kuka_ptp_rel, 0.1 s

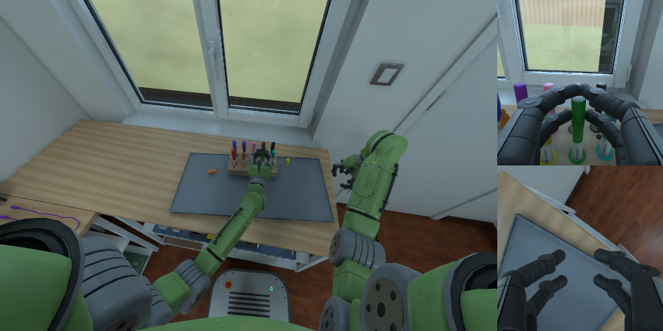R joints 23 -10 72 56 134 136 -102, 523 -360 137, 21 0 -98, -85 -50 -19, 34, tips 19 -25 147, 18 25 147, -18 25 147, -18 -25 147. L joints -34 -11 23 84 97 32 -24, 620 -25 157, 99 -12 -2, -12 -99 2, 0, tips 19 5 146, 18 -8 146, -18 -17 146, -18 13 147. Torso joints 638. Base. Camera 106 4 737, 60 4 -80, 7 -100 0

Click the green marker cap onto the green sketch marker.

R: PTP_REL {A1 -0.03, A2 0.13, A3 -0.09, A4 -0.09, A5 0.01, A6 -0.04, A7 0.05}
R: GRIP(33.8)
L: PTP_REL {A1 0.07, A2 0.82, A3 -1.61, A4 -0.62, A5 -2.55, A6 -0.28, A7 3.05}
